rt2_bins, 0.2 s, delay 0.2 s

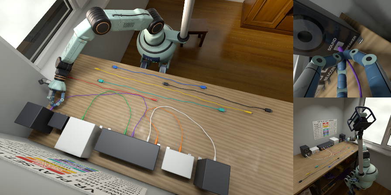R 661 -423 828, 93 0 -38, -38 1 -93, 0, tips 0 -2 145, 8 5 146, -9 5 145. Base. Camera 797 269 1649, -38 -18 -91, -31 95 -6

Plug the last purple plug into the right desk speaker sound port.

0 128 128 127 128 128 128 255 128 128 128 128 128 128 128 128 128 128 128 128
